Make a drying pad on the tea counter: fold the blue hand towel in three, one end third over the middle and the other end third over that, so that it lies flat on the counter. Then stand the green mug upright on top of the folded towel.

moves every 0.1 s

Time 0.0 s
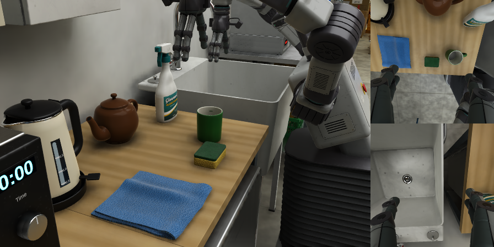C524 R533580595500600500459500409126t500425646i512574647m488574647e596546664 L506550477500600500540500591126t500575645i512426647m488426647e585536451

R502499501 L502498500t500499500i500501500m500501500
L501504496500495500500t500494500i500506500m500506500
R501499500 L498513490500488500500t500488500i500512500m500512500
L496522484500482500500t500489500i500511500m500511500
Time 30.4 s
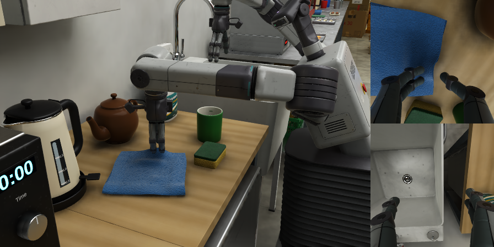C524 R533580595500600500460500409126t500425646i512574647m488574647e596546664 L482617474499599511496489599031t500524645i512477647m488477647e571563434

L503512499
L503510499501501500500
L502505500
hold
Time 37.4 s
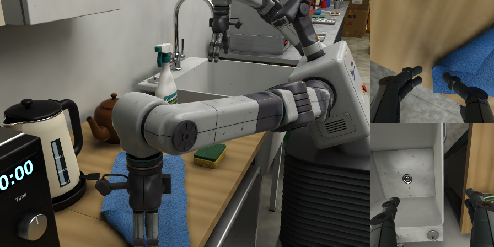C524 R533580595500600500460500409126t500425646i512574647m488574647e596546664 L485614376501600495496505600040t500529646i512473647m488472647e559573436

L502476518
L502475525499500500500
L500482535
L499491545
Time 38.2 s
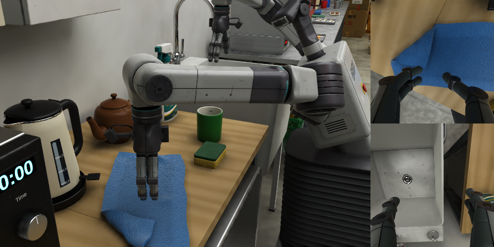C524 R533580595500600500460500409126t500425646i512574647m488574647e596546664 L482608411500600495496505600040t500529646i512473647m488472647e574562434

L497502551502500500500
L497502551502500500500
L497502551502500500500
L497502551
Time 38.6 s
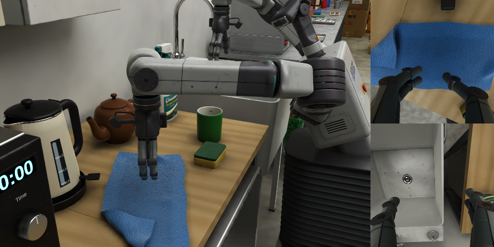C524 R533580595500600500460500409126t500425646i512574647m488574647e596546664 L480610433500600497496503600040t500529646i512473647m488472647e575560435

L497502552502500500500
L498503551
L498503548
L498502546502500501500
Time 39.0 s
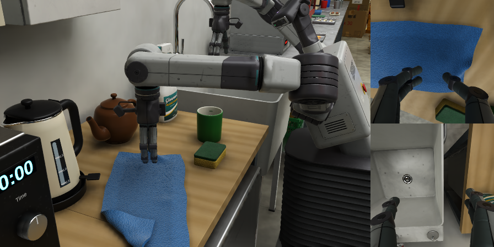C524 R533580595500600500460500409126t500425646i512574647m488574647e596546664 L479611452501600498496502600040t500529646i512473647m488472647e572558437

L498501538
L499501531
L499500524501500500500
L500499517
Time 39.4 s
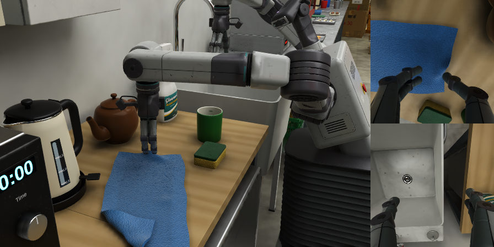C524 R533580595500600500460500409126t500425646i512574647m488574647e596546664 L477613467500600500496500600040t500529646i512473647m488472647e568557439

L501499508
hold
L502498500
hold
L503498500
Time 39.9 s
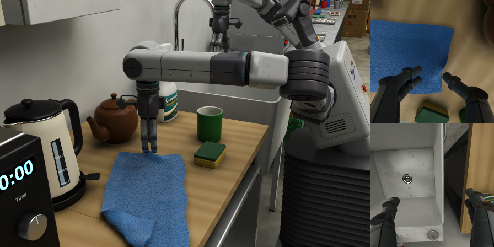C524 R533580595500600500460500409126t500425646i512574647m488574647e596546664 L477613468500600500496500600040t500529646i512473647m488472647e568557439

L508501500500499500500
L515504500500498500500
L521507499500497500500
L525508499499496500500
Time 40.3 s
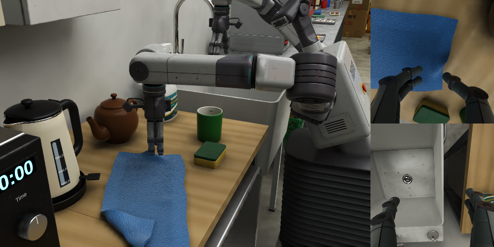C524 R533580595500600500460500409126t500425646i512574647m488574647e596546664 L482615468500600500493500600040t500529646i512472647m488472647e572558437

L525509499499496500500
L524509499499497500500
L518510499499498500500
L511510500
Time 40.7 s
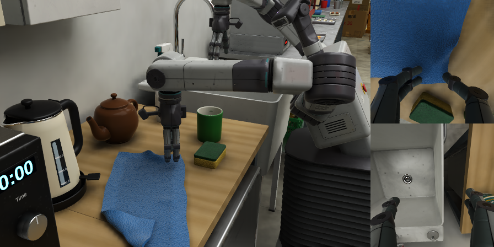C524 R533580595500600500459500409126t500425646i512574647m488574647e596546664 L491620468500600499488501599040t500529646i512473647m488472647e580557435

L505509500
L503507500
L504503500500506500500
L506501500500512500500
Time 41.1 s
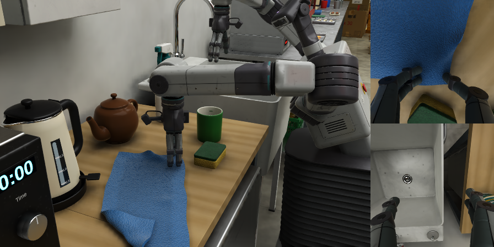C524 R533580595500600500460500409126t500425646i512574647m488574647e596546664 L493623468500600498491502600040t500529645i512472647m488473647e581558434

L508501500500516500500
L508499500500516499500m500499500
L506492500500510499500
L500483500
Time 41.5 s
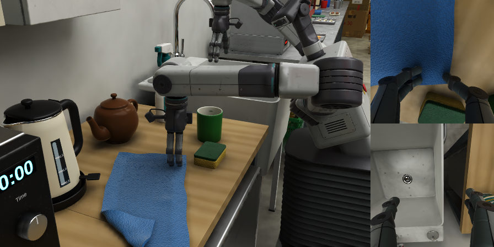C524 R533580595500600500460500409126t500425646i512574647m488574647e596546664 L495622467500600498511502599040t500529645i512472647m488473646e583559433

L486480501501497500500
L473483503501493500500
L466489504501492500500
L468493504501492500500e466499513
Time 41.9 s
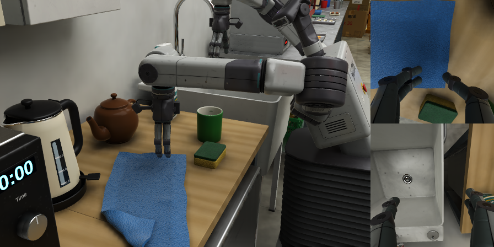C524 R533580595500600500459500409126t500425646i512574647m488574647e596546664 L487616468500600499505501600040t500529645i512472647m488472646e574560435

L476495502501494501500
L484495501500496501500
L493496501
L499497501
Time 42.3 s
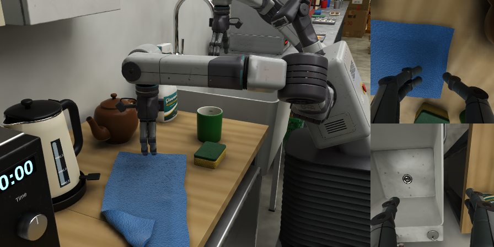C524 R533580595500600500460500409126t500425646i512574647m488574647e596546664 L476615469501600500497500600040t500529645i512472647m488472646e567558439

hold
hold
L502505501499501501500
L503513501499503501500
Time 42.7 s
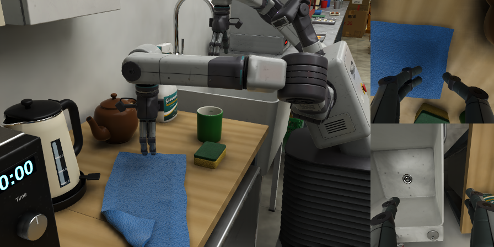C524 R533580595500600500459500409126t500425646i512574647m488574647e596546664 L476616469500600500497500600040t500529645i512472647m488472646e567559439

L503516501499503500500
L502514500499502500500
L502511501
L502507501499501500500
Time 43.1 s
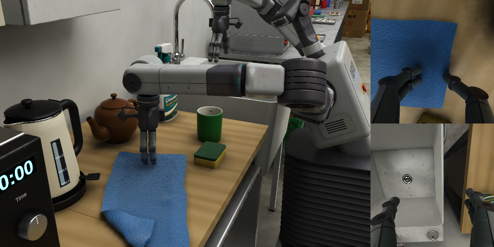C524 R533580595500600500460500409126t500425646i512574647m488574647e596546664 L476623469500600499501501600040t500529645i512472647m488472646e566561438

L502503500
L502501500500500500500
hold
Lt500497500i500503500m500503500
